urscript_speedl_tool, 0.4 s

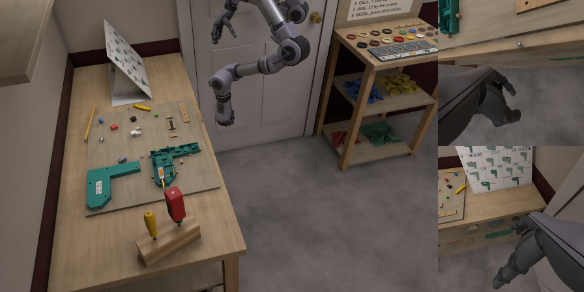R -2 797 1653, 18 82 -54, -88 39 29, 96, tips 15 -12 123, 26 105 124, 5 106 125, -16 106 122, -40 102 103. L 13 983 1236, 47 77 43, 46 -62 63, 19, tips 15 -23 124, 23 -70 126, 5 -44 74, -11 -40 66, -27 -37 59. Base. Camera 1846, -2 68 73, 100 4 0

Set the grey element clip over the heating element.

speedl(in_tool([0.000, 0.000, 0.000, 0.00, 0.00, 0.00]), a=5) # right
rq_move(0) # right
set_thumb([0.000, 0.000, 0.000]) # right
set_index([0.000, 0.000, 0.000]) # right
set_middle([0.000, 0.000, 0.000]) # right
set_ring([0.000, 0.000, 0.000]) # right
set_little([0.000, 0.000, 0.000]) # right
speedl(in_tool([-0.085, -0.049, 0.052, 0.14, 0.63, -1.04]), a=5) # left
rq_move(205) # left
set_thumb([0.000, 0.000, 0.000]) # left
set_index([0.000, 0.000, 0.000]) # left
set_middle([0.000, 0.000, 0.000]) # left
set_ring([0.000, 0.000, 0.000]) # left
set_little([0.000, 0.000, 0.000]) # left
set_base([0.000, 0.000, 0.000])
